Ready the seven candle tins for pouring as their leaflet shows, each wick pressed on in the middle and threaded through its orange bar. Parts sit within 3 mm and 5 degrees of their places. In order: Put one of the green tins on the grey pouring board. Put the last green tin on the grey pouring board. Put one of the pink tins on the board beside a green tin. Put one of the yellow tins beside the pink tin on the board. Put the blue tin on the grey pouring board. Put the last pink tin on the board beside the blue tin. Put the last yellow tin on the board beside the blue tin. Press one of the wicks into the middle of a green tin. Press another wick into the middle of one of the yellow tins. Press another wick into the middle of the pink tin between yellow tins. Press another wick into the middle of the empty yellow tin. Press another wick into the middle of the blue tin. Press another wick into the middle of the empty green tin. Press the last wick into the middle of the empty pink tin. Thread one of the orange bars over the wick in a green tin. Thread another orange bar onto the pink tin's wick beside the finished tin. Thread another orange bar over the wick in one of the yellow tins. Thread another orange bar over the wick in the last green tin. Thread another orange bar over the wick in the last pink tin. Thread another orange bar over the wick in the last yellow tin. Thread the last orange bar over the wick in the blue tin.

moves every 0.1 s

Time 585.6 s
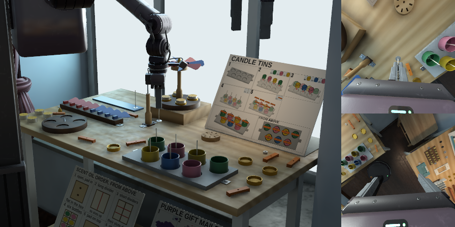C518 R547546521500600500538500408110e475469502 L491639689501600500500500400002e439527718

B539462534
B536464532
B530471527
B520480519
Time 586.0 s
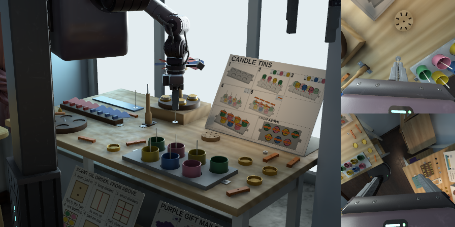C518 R578548525499600500547501412110e503468500 L504639687499600500509500400002e447527713

B509491509
hold
hold
hold
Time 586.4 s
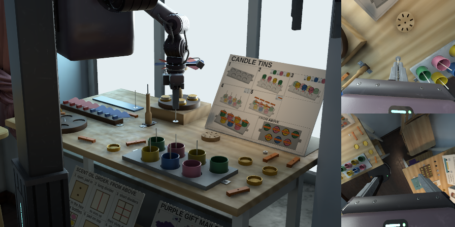C518 R578546528500600500548500413110e507468500 L503639688501600500511500401002e447527712

hold
hold
hold
hold
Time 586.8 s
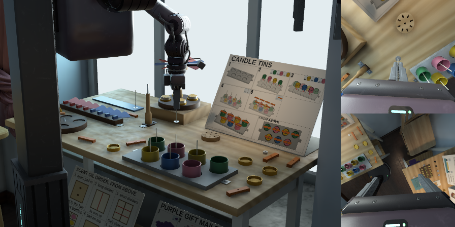C518 R580547528499600500548500412110e508469501 L505639688500600500511500401002e449527712

hold
hold
L502498491
L509497481500499500500
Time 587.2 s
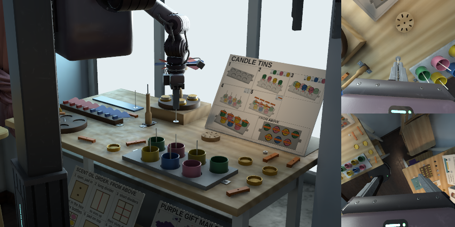C518 R579547527500600500548500413110e508469500 L504639687500600500511500401002e449527712

L514495470
L517493462500499500500
L518493457500498500500
L518492455500498500500
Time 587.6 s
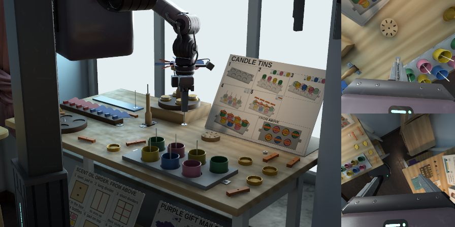C518 R580547527500600500548500412110e508469501 L513637670500600500513500401002e460529707

L519491455e535501477
L520492455500499500500
L520493456500498500500
L520494456
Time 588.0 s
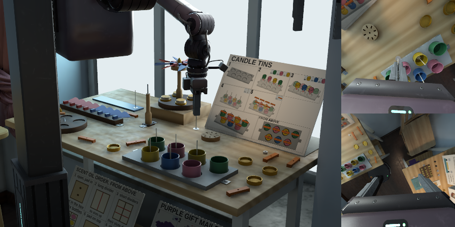C518 R579547527500600500548500413110e508469500 L522633650500600500516500401002e475530696

L519496455500498499500
L518498454500498499500
L517501455500498500500
L515505455499498500500
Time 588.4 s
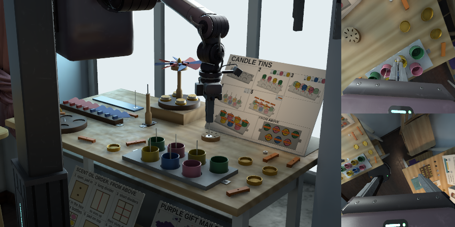C518 R579547527500600500548500413110e508468501 L531633630500600500519500402002e487533680

L513511458
L510515464500499499500
L506515476
L502513487500499499500
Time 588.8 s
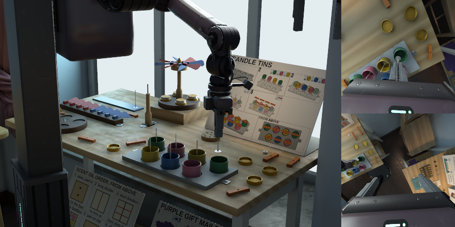C518 R580547527500600500548500412110e508468501 L536639614500600500520500402002e494539666

L500507495
hold
hold
L498499500
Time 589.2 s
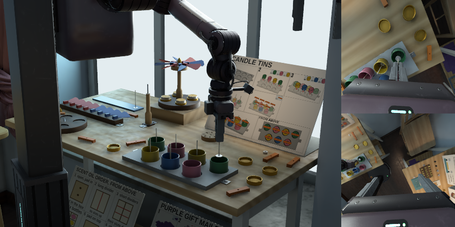C518 R579547528500600500548500413110e508468501 L537641613500600500521500402002e494540664

L498500500
L499506500
L500513500
L499518500
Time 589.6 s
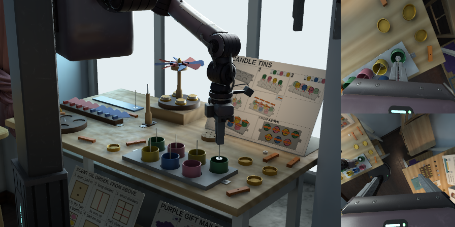C518 R579547527500600500548500412110e508468501 L537644612500600500521500402002e494542663

L498520501
L498517501
L498513500
L499510500
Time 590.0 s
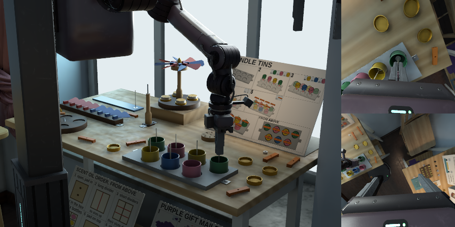C518 R579547527500600500548500412110e508468501 L537652612500600500521500402002e493546660

L499507500
L499504501
L498504501500500500518
hold
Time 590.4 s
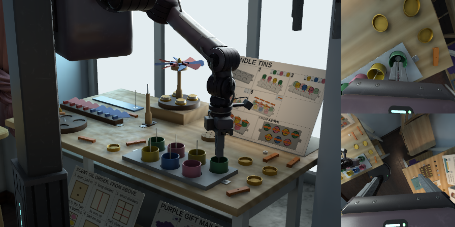C518 R579547527500600500548500412110e508468501 L537653612500600500521500402002e493547659

hold
hold
hold
L498498500
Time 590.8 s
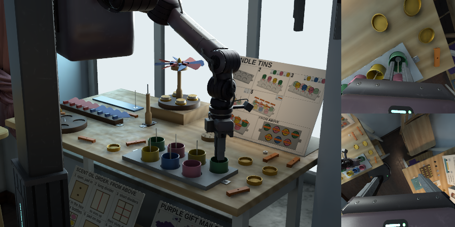C518 R580547527500600500548500413110e508468501 L537654612500600500521500402020e493547659

hold
hold
hold
hold
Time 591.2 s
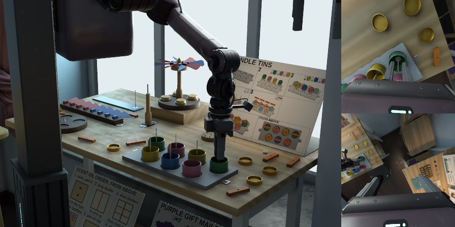C518 R579547527500600500548500412110e508468501 L537654612500600500521500402020e493547659

hold
hold
L497499501
hold
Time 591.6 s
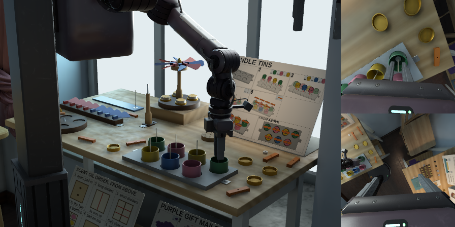C518 R579547527500600500548500413110e508468501 L537654612500600500521500402020e493547659

hold
hold
L499489501e502492501
L498477501e503485506
L498469502e503482508
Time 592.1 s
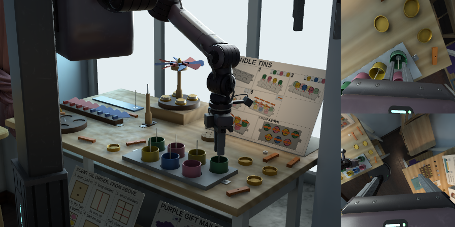C518 R579547527500600500548500413110e508468501 L537651613500600500521500402020e494544661

L496465504
L492464515
L488467527500499500500
L484474537499498500500
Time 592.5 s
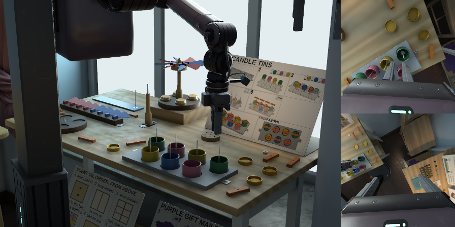C518 R579547527500600500548500413110e508468500 L534634619501600500521500402020e492535672

L481481544500496501500
L480486547500496501500
L480489547500496500500
L479493547500496500500
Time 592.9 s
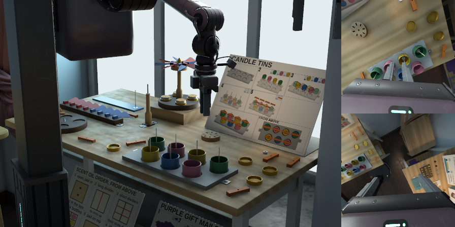C518 R579547528500600500548500413110e508468500 L526627639501600500527500404020e481530690

L479495548500495500500
L478497548500495500500e467492529
L478498548500496501500e466491526
L479498548500496501500e467494522
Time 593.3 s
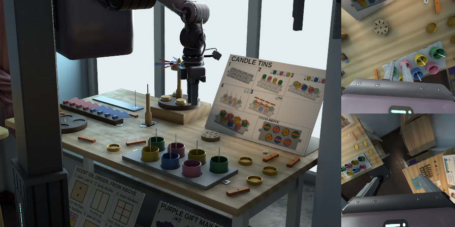C518 R579547527500600500548500412110e508468500 L517626660500600500534500406020e465526704

L479500548500496500500e465495520
L478500548500496500500
L478500547500496500500
L478501547500495500500
